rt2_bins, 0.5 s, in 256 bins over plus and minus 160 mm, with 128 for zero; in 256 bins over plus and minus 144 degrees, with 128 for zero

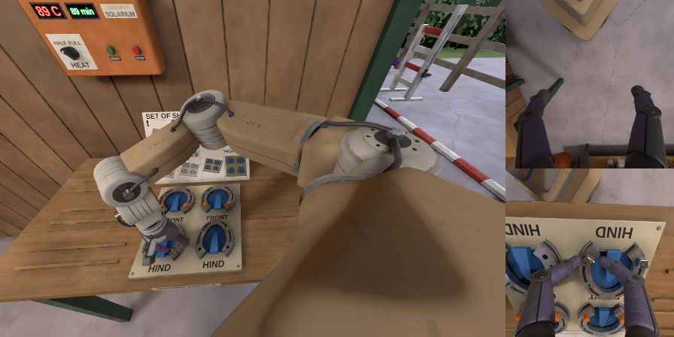R 387 -119 56, 0 -1 -100, 80 60 0, 24, tips 0 -21 146, 0 20 146. L 307 315 96, 0 0 -100, -63 77 0, 126, tips 0 74 147, 0 -73 147. Base. Head -56 44. Camera 65 -67 611, 40 -60 -70, -83 -56 0

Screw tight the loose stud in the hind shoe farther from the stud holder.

0 127 128 129 128 128 182 205 128 128 128 128 128 128 128 128 128 128 128 128 0 128 128 128 128 128 128 128 128 128 128 128
